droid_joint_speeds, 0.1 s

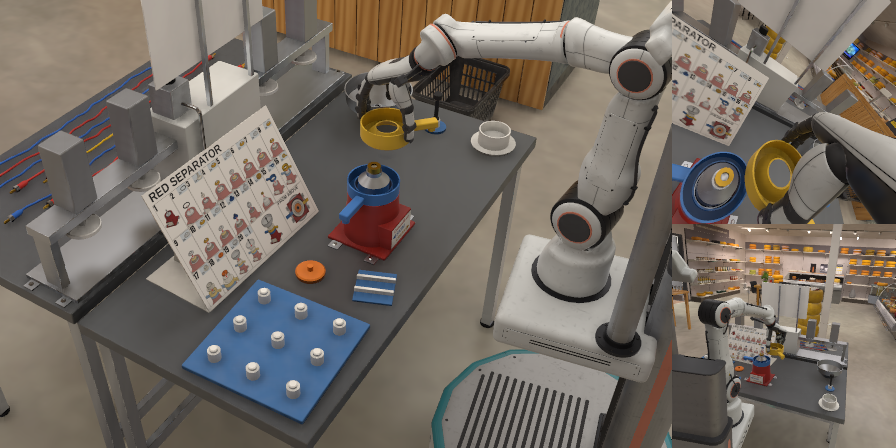R joints 16 -12 119 -21 43 3, 544 -139 1025, -1 -2 -100, 91 -41 0, 117, tips 21 -1 177, 34 137 178, 9 138 178, -14 60 80, -31 59 72. Torso joints 424. Base. Camera 53 1395 2086, 28 -71 -65, -93 -37 0

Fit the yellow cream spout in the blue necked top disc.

[0.06, -0.04, 0.01, 0.84, 0.04, -1.37, 0.25, 0.000, 0.000, 0.000, 0.000, 0.000, 0.000, 0.000, 0.000, 0.000, 0.000, 0.000, 0.000, 0.000, 0.000, 0.000, 0.000, 0.000, 0.000, 0.00]
